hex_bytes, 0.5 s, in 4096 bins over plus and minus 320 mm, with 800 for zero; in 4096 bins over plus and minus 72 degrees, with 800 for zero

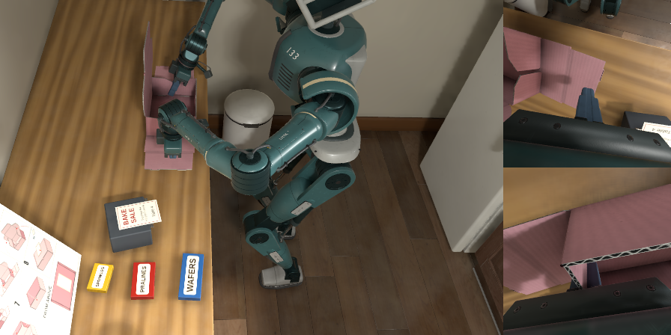R -172 1209 1350, -40 90 -16, 7 -14 -99, 3. L -127 1111 968, -4 98 19, 9 19 -98, 0. Base. Camera 1227, 7 76 64, 100 -10 0

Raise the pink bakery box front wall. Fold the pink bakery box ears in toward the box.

7FC7FA7F97B1806822FF580E90A99591281E801FFF800800800
